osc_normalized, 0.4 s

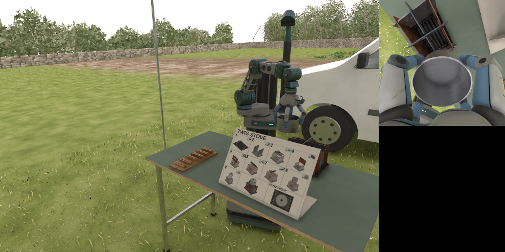R 509 200 1034, -1 0 -100, -15 -99 1, 111, tips 0 -65 157, 65 0 158, 0 65 158, -65 0 158. Base. Camera 1945 173 1479, -88 -35 -32, -36 93 -5

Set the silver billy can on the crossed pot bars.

[0.239, 0.508, -0.026, -0.003, -0.008, -0.015, -0.21, 0.000, 0.000, 0.000, 0.000, 0.000, 0.000, 0.000, 0.000, 0.000, 0.000, 0.000, 0.000, 0.000, 0.000, 0.000]
